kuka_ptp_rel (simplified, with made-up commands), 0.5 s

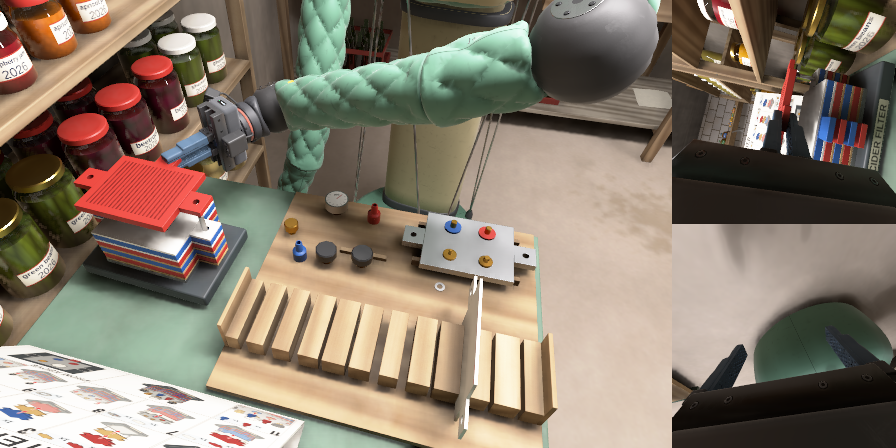R joints 23 -4 126 29 105 48 8, 267 -297 198, -36 34 -87, -87 -46 18, 110. L joints 77 3 -119 100 -24 -83 -154, 707 -285 990, 92 -40 0, 0 0 -100, 8. Torso joints 815. Base. Camera 1115 158 1441, -62 -25 -74, -37 93 -1

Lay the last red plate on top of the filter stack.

L: PTP_REL {A1 -0.58, A2 -0.16, A3 -0.50, A4 -0.82, A5 -0.83, A6 -0.22, A7 0.30}
L: GRIP(0.3)
